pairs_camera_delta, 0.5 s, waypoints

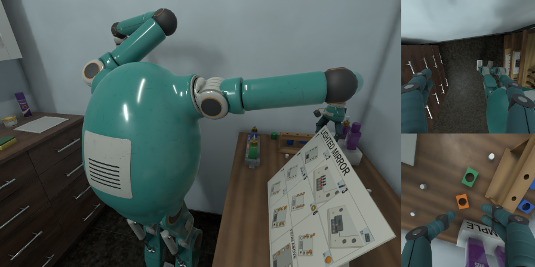R 531 21 899, 2 90 44, -15 -44 89, 46, tips 0 -32 145, 12 31 146, -12 32 146. L -369 -268 1098, 3 89 45, 91 16 -38, 126, tips 0 75 145, 12 -74 147, -12 -74 147. Base. Camera 559, -3 -90 -45

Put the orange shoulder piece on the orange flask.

R: position x=+20 y=+76 z=+22 rotation rx=-0.4 ry=-9.4 rz=-5.2 grip=+1 thumb thumb_x=+0 thumb_y=+0 thumb_z=+0 index index_x=+0 index_y=+0 index_z=+0 middle middle_x=+0 middle_y=+0 middle_z=+0 | L: position x=+0 y=+0 z=+0 | base forward=+0 left=+0 turn_left=+0.0
